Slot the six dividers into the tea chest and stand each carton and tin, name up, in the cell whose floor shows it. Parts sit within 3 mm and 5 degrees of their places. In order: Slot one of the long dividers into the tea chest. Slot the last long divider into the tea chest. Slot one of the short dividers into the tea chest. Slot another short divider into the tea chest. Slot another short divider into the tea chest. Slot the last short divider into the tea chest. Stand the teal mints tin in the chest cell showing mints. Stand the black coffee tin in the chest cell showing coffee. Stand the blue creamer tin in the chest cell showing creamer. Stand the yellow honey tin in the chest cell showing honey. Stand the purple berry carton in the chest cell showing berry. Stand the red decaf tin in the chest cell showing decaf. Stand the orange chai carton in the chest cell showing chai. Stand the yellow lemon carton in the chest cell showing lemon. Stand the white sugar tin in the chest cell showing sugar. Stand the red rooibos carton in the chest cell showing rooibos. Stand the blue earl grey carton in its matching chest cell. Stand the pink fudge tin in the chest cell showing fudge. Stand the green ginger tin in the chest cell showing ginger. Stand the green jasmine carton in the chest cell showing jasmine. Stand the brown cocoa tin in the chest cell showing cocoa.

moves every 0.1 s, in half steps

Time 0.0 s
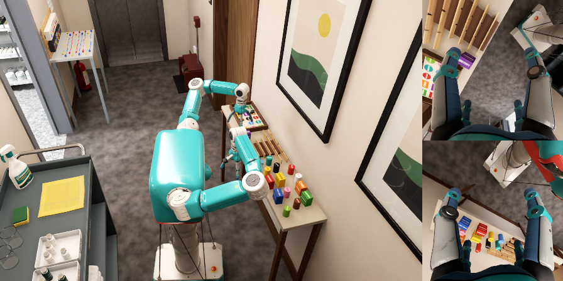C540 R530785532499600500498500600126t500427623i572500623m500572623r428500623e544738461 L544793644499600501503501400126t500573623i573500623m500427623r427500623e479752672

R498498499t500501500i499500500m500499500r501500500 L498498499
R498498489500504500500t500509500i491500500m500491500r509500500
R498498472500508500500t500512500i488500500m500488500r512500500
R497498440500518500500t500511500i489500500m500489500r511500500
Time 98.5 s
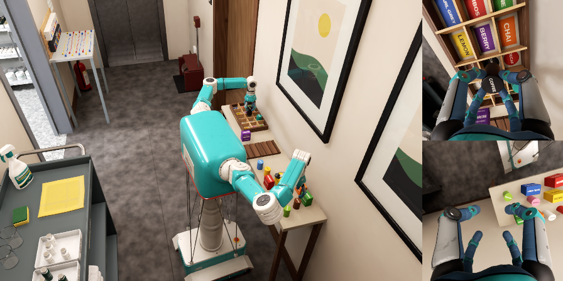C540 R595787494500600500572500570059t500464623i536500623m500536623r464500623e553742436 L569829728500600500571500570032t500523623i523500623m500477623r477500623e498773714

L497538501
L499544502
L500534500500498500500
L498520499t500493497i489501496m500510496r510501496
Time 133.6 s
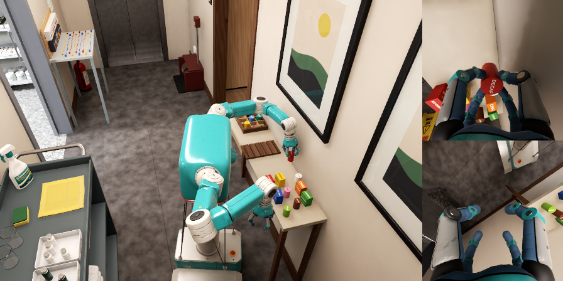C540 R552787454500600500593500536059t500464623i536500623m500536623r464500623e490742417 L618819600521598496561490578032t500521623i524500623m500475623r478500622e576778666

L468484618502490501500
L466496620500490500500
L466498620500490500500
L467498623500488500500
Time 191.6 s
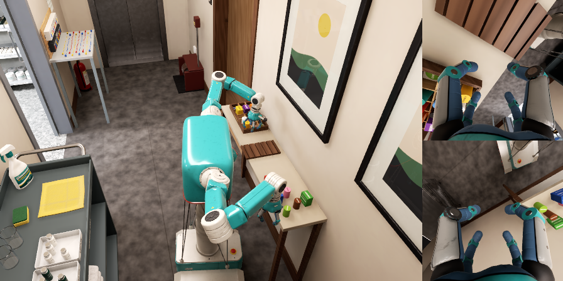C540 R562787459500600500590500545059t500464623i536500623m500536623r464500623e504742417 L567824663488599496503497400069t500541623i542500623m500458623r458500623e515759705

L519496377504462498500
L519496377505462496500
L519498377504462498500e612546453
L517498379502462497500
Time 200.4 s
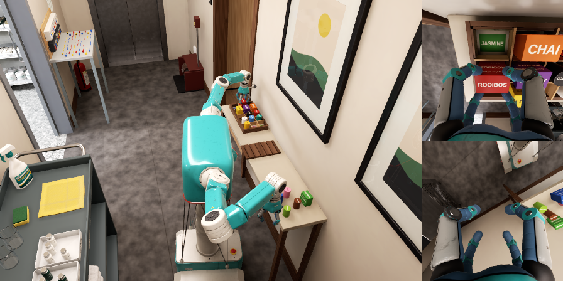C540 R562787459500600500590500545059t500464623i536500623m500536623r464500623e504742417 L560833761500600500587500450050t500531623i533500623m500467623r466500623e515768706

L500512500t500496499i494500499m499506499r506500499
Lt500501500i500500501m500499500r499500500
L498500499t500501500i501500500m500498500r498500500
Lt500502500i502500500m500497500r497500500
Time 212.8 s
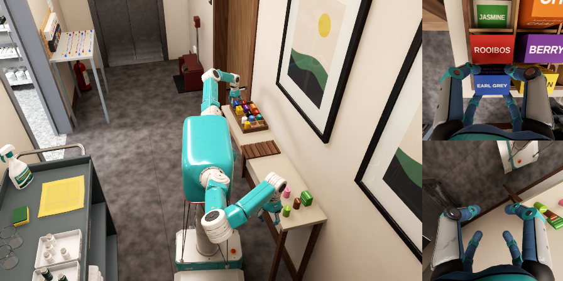C540 R562787459500600500590500545059t500464623i536500623m500536623r464500623e504742417 L546836758512599502586491450058t500536623i536500623m500464623r464500623e500752705

L500500500m500498500r498500500
Lr499500500
Li501500500
Lt500501500
Lm500499500
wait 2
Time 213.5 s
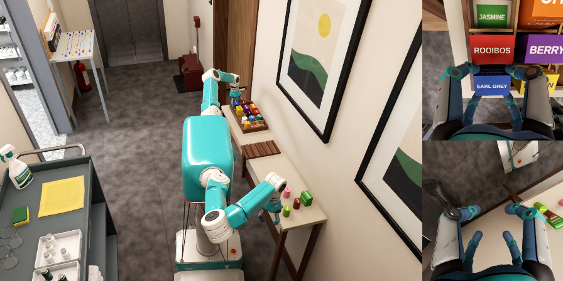C540 R562787459500600500590500545059t500464623i536500623m500536623r464500623e504742417 L546836758512599502586491449062t500538623i537500623m500462623r463500623e500753705

L499480497
L502462487
L513452453
L521452420499502502500t500497500i496500500m500504500r503500500
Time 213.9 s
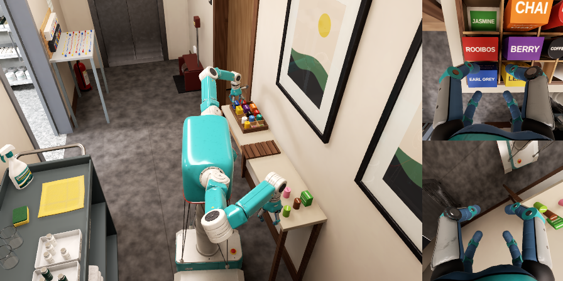C540 R562787459500600500590500545059t500464623i536500623m500536623r464500623e504742417 L548829751512599502586491449062t500538623i537500623m500462623r463500623e496748704

L528468395501502503500t500496500r504500500
L532486382501502503500t500496500i496500500m500504500
L534494376499502502500t500500501i499500500m500501500r501500500
L534498376499502502500t500496499i494500499m500507499r506500499e491496496
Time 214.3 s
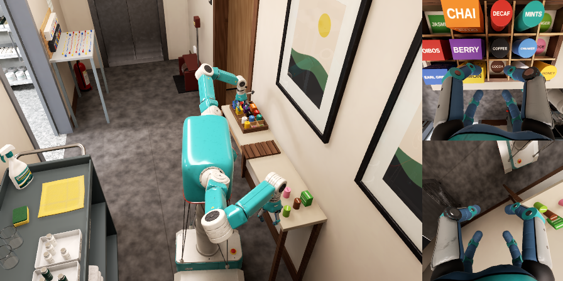C540 R562787459500600500590500545059t500464623i536500623m500536623r464500623e504742417 L555826725510599502585493448055t500534623i534500623m500466623r466500623e490742701

L531498376499502502500t500498500i498500500m500503500r502500500e502504501
L534498376499502502500t500497500i496500500m500504500r504500500
L533498377498502503500t500500501i501500501m500499501r500500501
L531498376
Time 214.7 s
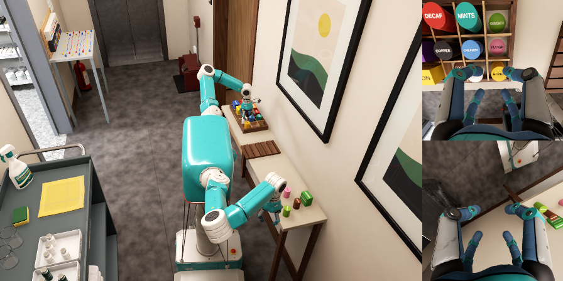C540 R562787459500600500590500545059t500464623i536500623m500536623r464500623e504742417 L563826698508600502584494446049t500532623i531500623m500469623r469500623e492743701

L533498377499502502500
L533498377499502502500
L533498377
L533498377499502502500
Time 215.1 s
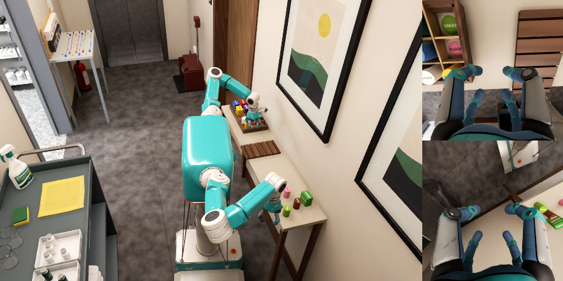C540 R562787459500600500590500545059t500464623i536500623m500536623r464500623e504742417 L571826670507600501583495445050t500532623i532500623m500468623r469500623e505750704

L533498377e602544497
L533496377499500502500e612544485
L533496377498502503500e620542470
L533498377e624542454
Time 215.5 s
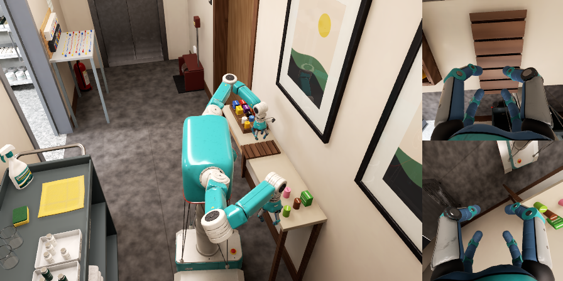C540 R562787459500600500590500545059t500464623i536500623m500536623r464500623e504742417 L579826643505600501582496444050t500532623i532500623m500468623r468500623e530760701

L533498377499502502500e621536440
L533498377
L533498377499502502500
L531498376
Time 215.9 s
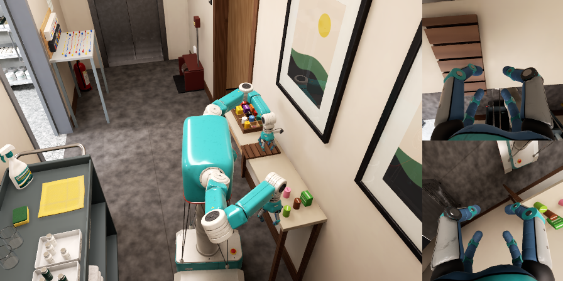C540 R562787459500600500590500545059t500464623i536500623m500536623r464500623e504742417 L587826616504600501582497443050t500532623i532500623m500468623r469500623e555768685

L531496376499502502500
L531496376501502503500
L531498376499502502500
L531498376499502502500
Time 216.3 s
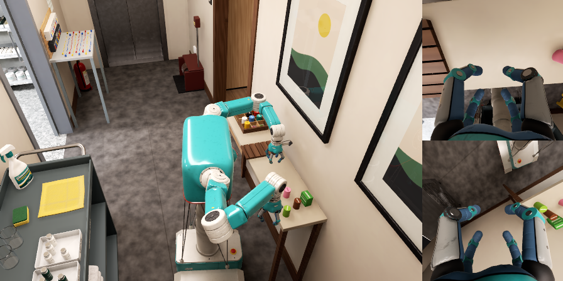C540 R562787459500600500590500545059t500464623i536500623m500536623r464500623e504742417 L594826589502600501581499442050t500532623i532500623m500468623r469500623e573771661

L532498379499502502500
L532498379499504502500
L531498376
L532500379499502502500
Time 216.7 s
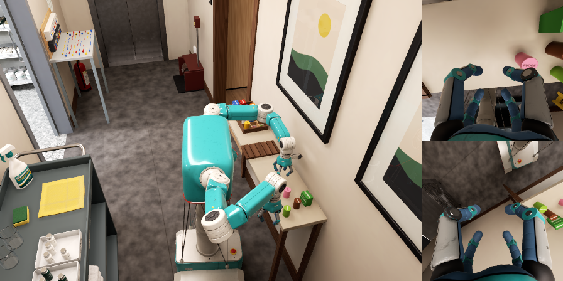C540 R562787459500600500590500545059t500464623i536500623m500536623r464500623e504742417 L602826562501600501580500440050t500532623i532500623m500468623r469500623e579772633

L527508393
L522518411
L514522444498502499500
L508522474
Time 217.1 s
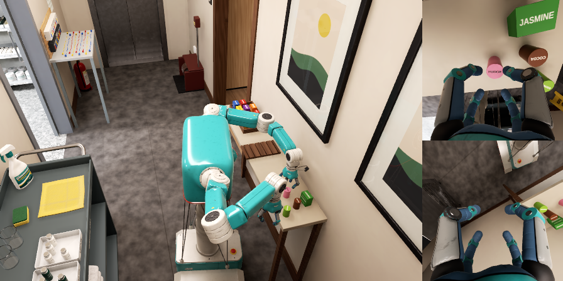C540 R562787459500600500590500545059t500464623i536500623m500536623r464500623e504742417 L606831545500600501579500439050t500532623i532500623m500468623r468500623e578774612

L503514492
hold
hold
hold
hold
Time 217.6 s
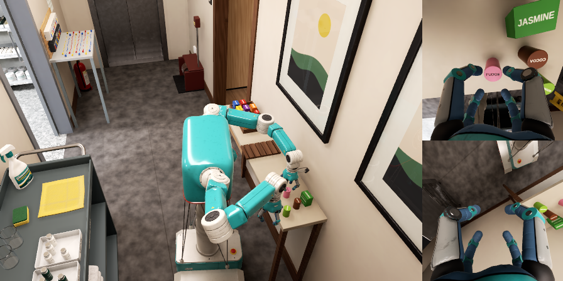C540 R562787459500600500590500545059t500464623i536500623m500536623r464500623e504742417 L607832545500600500579500439050t500532623i532500623m500468623r469500623e577775610

L500514500
L501530498500498500500t500495500i495500500m500505500r504500500
L501534498t500494500r505500500
L500528500t500494500i494500500m500506500r505500500
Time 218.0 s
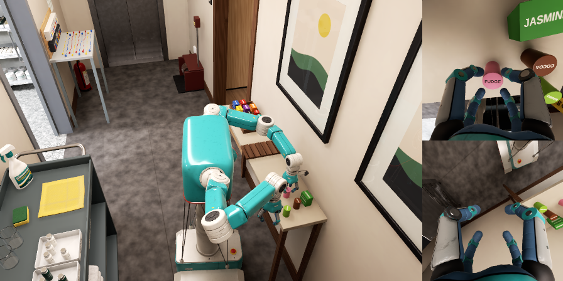C540 R562787459500600500590500545059t500464623i536500623m500536623r464500623e504742417 L607838544500600500580500440042t500527623i528500623m500472623r472500623e577778609

L497516501t500494500i494500500m500506500r505500500
Lt500494500i495500500m500506500r505500500
Lt500494500i494500500m500506500r505500500
Lt500498499i498500499m500502499r501500499
Lt500495498i493500498m500507497r506500498
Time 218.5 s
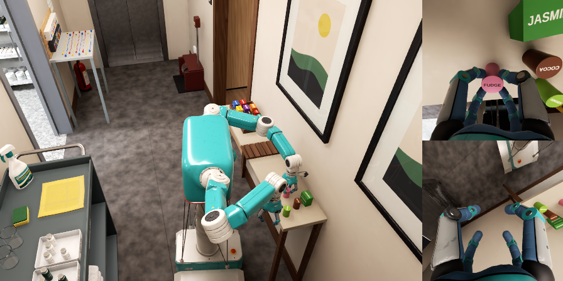C540 R562787459500600500590500545059t500464623i536500623m500536623r464500623e504742417 L607840544500600500580500440035t500523624i524500624m500475624r475500624e577779609

Lt500491496i489500495m500513495r511500496
Lt500489495i485500493m500516493r514500494
Li486500494
L500494500
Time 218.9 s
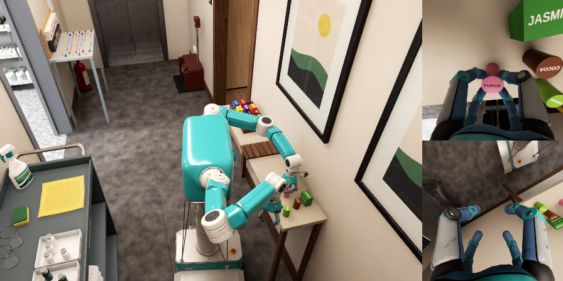C540 R562787459500600500590500545059t500464623i536500623m500536623r464500623e504742417 L607840545500600500580500440033t500522623i523500623m500476623r476500623e577779609

L498480503r513500495
L495462514
L490450546
L484448584500498500500
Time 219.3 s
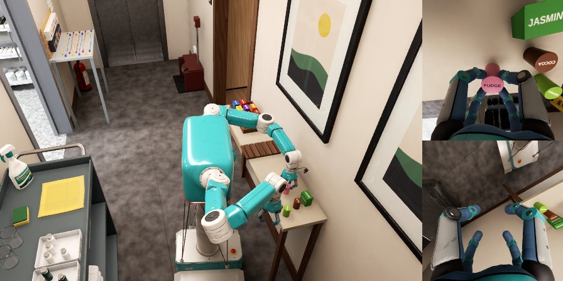C540 R562787459500600500590500545059t500464623i536500623m500536623r464500623e504742417 L606833549500600500580500440033t500522623i523500623m500476623r476500623e578775615

L478462613
L475482626500498500500
L472494629500496500500
L471496631
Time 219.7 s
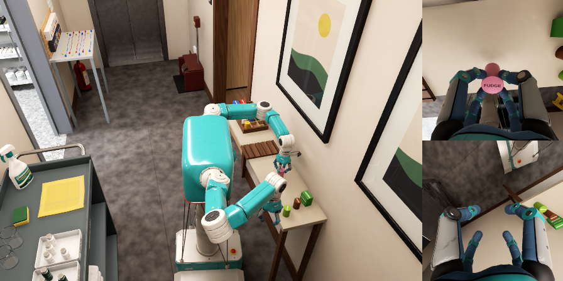C540 R563787459500600500590500545059t500464623i536500623m500536623r464500623e504742417 L601829575501600500581499442032t500522623i523500623m500476623r476500623e578773644

L473496632501498503500
L474496630502498501500
L474496630500498500500
L474496630500496500500
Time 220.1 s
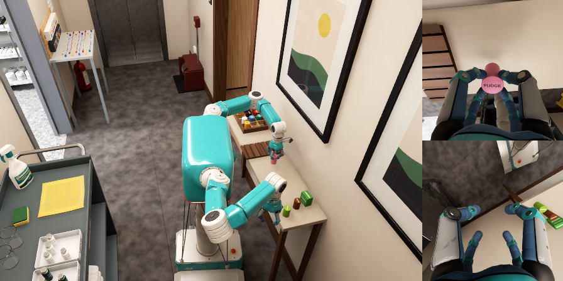C540 R563787459500600500590500545059t500464623i536500623m500536623r464500623e504742417 L595828604500600500582499443032t500522623i523500623m500476623r476500623e567771671

L473496632
L473496632502498501500
L474496630502498501500
L475494628
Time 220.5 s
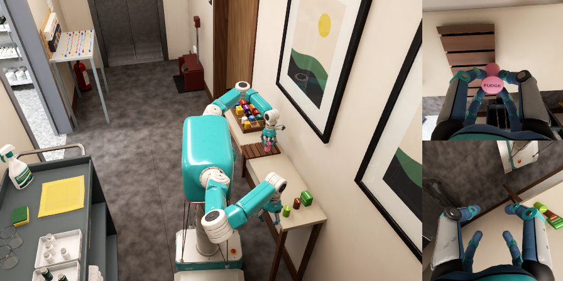C540 R562787459500600500590500545059t500464623i536500623m500536623r464500623e504742417 L589828633500600500583500445032t500522623i523500623m500476623r476500623e547767692

L474496630500496500500e397466558
L474496630e399460545
L474496630503498499500
L474496630503496499500
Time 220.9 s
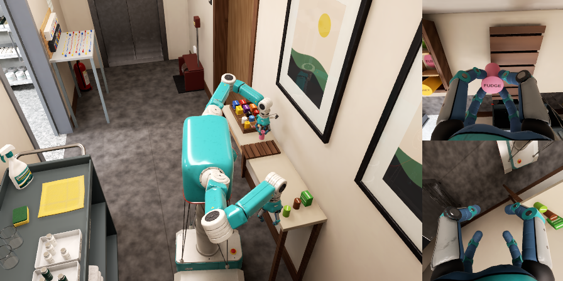C540 R562787459500600500590500545059t500464623i536500623m500536623r464500623e504742417 L583828662500600500585500447032t500522623i523500623m500476623r476500623e525760702

L474496630
L475496628500498500500
L478496618
L480496600502498501500
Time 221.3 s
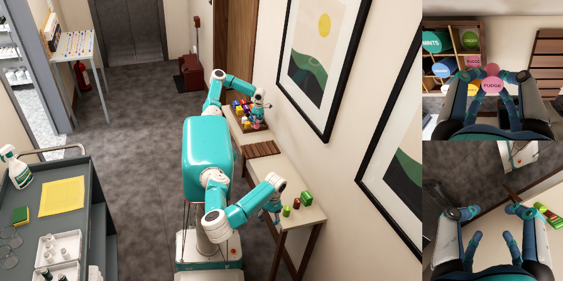C540 R562787459500600500590500545059t500464623i536500623m500536623r464500623e504742417 L577827690500600500586500448032t500522623i523500623m500476623r476500623e510754705

L486496570
L492496540
L496498519
hold
